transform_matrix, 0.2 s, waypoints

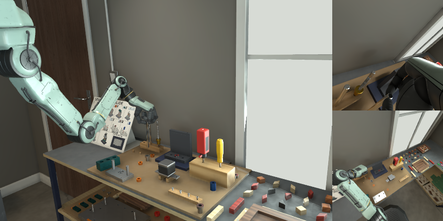R 680 120 189, 2 -1 -100, 61 -79 2, 0, tips 22 42 128, 25 67 131, 8 53 76, -13 51 68. Base. Camera -171 -1035 641, 63 74 -26, 75 -66 -6
matrix: 0.789 0.614 0.023 0.680 0.614 -0.789 -0.011 0.120 0.011 0.023 -1.000 0.189; gripper: 0.000; thumb: 0.022 0.042 0.128; index: 0.025 0.067 0.131; middle: 0.008 0.053 0.076; ring: -0.013 0.051 0.068
base: 0.000 0.000 0.000

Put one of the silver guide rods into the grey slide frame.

matrix: 0.839 0.543 0.026 0.681 0.544 -0.839 -0.030 0.071 0.005 0.039 -0.999 0.192; thumb: 0.023 0.049 0.125; index: 0.026 0.059 0.127; middle: 0.008 0.053 0.077; ring: -0.013 0.050 0.068
